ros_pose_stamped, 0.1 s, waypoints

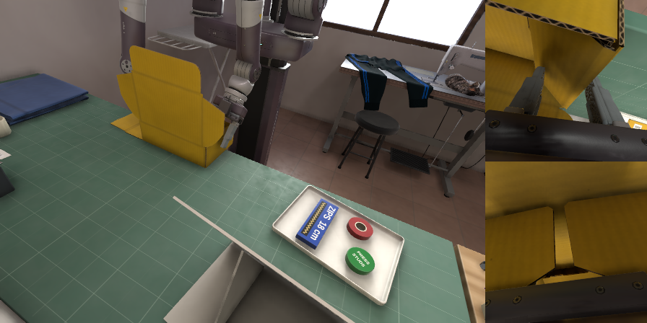R 440 -75 781, 0 56 -83, -100 1 0, 69. L 454 103 822, 58 -10 -81, 1 99 -11, 56. Base. Camera 993 407 1233, -74 -28 -62, -44 89 12
right_pose: {position: {x: 0.4398, y: -0.0753, z: 0.7806}, orientation: {x: -0.674, y: 0.677, z: 0.208, w: 0.210}}
right_gripper: {position: 0.0692}
left_pose: {position: {x: 0.4536, y: 0.1033, z: 0.8223}, orientation: {x: -0.011, y: 0.952, z: -0.054, w: 0.302}}
left_gripper: {position: 0.0557}
base: {forward: 0.0000, left: 0.0000, turn_left: 0.000}

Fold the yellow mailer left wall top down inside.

right_pose: {position: {x: 0.4371, y: -0.0745, z: 0.7736}, orientation: {x: -0.672, y: 0.677, z: 0.212, w: 0.213}}
right_gripper: {position: 0.0700}
left_pose: {position: {x: 0.4678, y: 0.1069, z: 0.8005}, orientation: {x: 0.004, y: 0.953, z: -0.007, w: 0.302}}
left_gripper: {position: 0.0397}
base: {forward: 0.0000, left: -0.0001, turn_left: 0.000}
